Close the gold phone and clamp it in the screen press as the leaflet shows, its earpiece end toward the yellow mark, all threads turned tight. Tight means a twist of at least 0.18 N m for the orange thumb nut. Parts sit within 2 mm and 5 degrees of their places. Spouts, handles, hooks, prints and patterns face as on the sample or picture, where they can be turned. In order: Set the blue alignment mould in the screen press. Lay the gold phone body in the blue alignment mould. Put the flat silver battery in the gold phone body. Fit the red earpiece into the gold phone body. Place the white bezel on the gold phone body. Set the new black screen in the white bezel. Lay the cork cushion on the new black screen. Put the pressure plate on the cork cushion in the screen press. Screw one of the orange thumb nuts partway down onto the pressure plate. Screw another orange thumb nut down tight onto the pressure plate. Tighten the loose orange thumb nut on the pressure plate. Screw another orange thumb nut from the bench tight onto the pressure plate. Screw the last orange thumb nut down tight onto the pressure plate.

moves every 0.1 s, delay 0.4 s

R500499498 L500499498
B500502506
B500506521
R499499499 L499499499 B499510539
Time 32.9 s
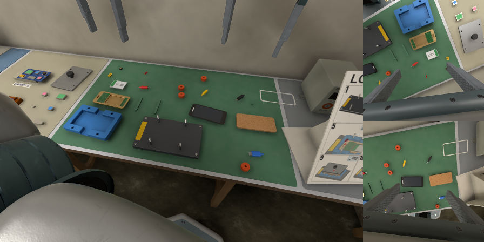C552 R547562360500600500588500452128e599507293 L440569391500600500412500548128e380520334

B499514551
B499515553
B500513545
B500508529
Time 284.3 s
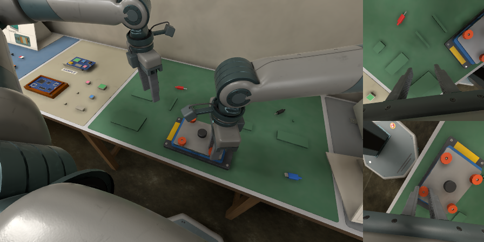C552 R525618309500600500501500600025e608536298 L474606360500600500557500418060e390532347

R501500499500574500500
R501500499500574500500
R501500499500574500500e499491499
R501500499500574500500
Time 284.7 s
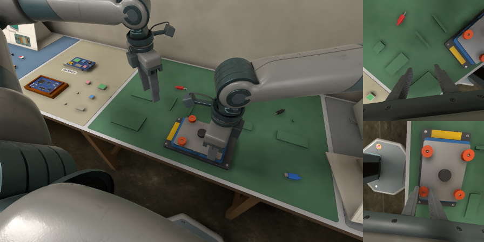C552 R525619309500600500559500580025e608534298 L474606360500600500557500418060e390532347

R501499499500575500500
R501499499500575500500
R502499499500575500500
R502499499500576500500
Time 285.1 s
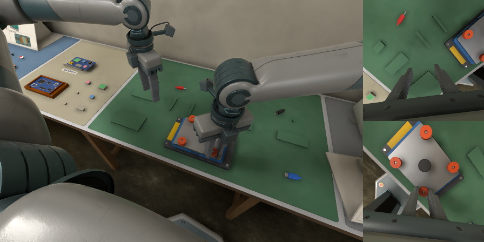C552 R525619309500600500600500502025e607531298 L474606360500600500557500418060e391532348

R502499499500572500500e498491499
R502499499500554500500
hold
hold
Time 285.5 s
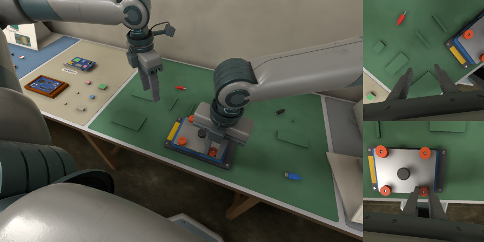C552 R525618309500600500577500437025e606529297 L474606360500600500557500418060e391532347

hold
hold
hold
R502499498500502500510
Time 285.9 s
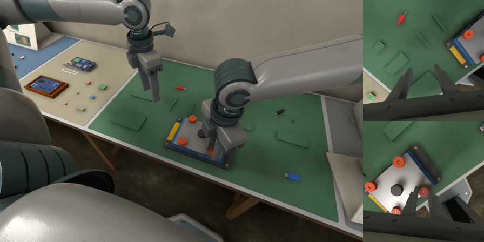C552 R525619309500600500534500406025e606527297 L474606360500600500557500418060e391532347

R502499498500502500509
hold
hold
R500498499500499500500
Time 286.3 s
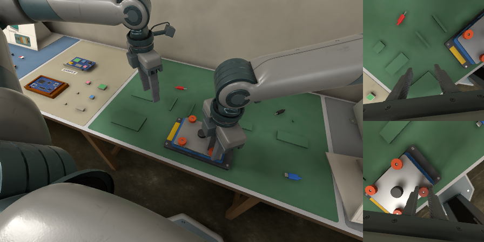C552 R525619309500600500531500405034e606527297 L474606360500600500557500418060e391532347

R500494499500497500500
R500487499500493500500
R501478499500489500500
R503470498500484500500
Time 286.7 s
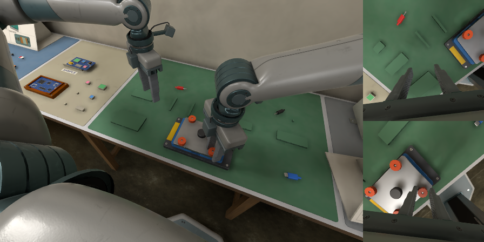C552 R525619309500600500530500405033e606527297 L474606360500600500557500418060e390532347

R507465495500481500500
R513462492501479500527
R520461487500477500500
R526461485500477500500
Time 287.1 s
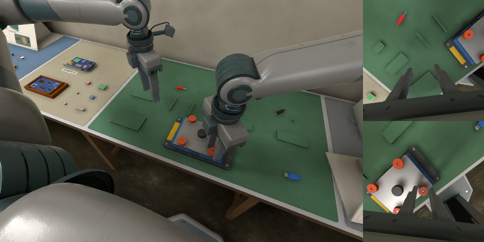C552 R526613309500600500540500408033e607524296 L474606360500600500557500418060e390532347

R528462483500477500500
R526467485500480500500
R520475488500485499500
R513484491500490499500
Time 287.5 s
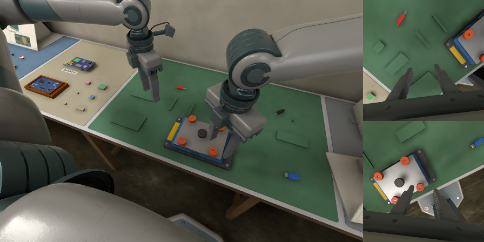C552 R531601306500600500561500421060e613518290 L474606360500600500557500418060e390532347

R507491495
hold
hold
hold
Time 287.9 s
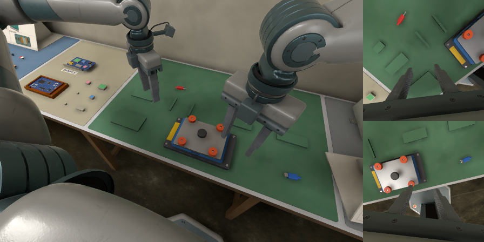C552 R538592302500600500575500434060e620514283 L474606360500600500557500418060e390532348

hold
hold
hold
hold
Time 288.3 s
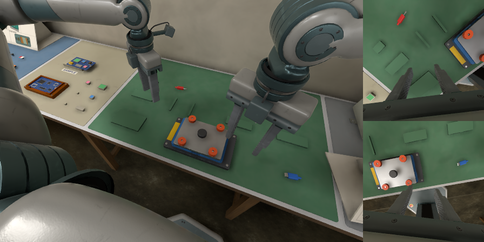C552 R539591302500600500576500435060e621514283 L474607360500600500557500418060e390532347

hold
hold
hold
hold
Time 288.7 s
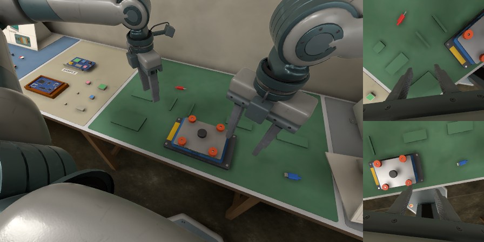C552 R539591302500600500576500435060e621514283 L474607360500600500557500418060e390532347

hold
hold
hold
hold
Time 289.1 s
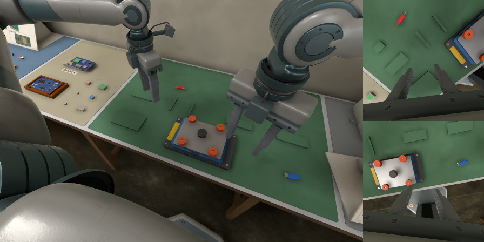C552 R539591302500600500576500435060e621514283 L474606360500600500557500418060e390532347

done
